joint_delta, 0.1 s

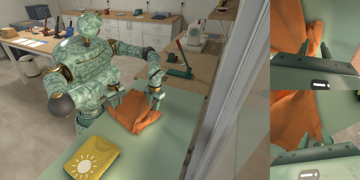R joints 115 35 -94 131 -115 103 82, 384 -107 902, 1 1 -100, -33 -94 -1, 41. L joints 105 4 -86 68 127 -114 -6, 576 -13 894, -1 -1 -100, 96 -29 -1, 41. Torso joints 204. Base. Camera 836 -614 1492, -43 68 -59, 86 51 -4

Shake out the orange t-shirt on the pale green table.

R477501484517471485524500 L483497496507478516501500
